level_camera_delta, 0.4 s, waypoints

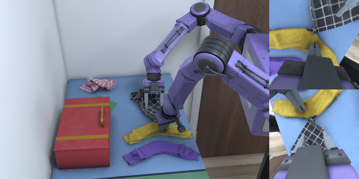R 75 840 1077, 0 91 -41, -100 -1 -1, 59. L 108 871 957, -13 94 33, 93 1 36, 4. Base. Camera 890, -1 57 82, 100 2 0

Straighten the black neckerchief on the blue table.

R498523491500500500500 L501510498499500499503 B500500500
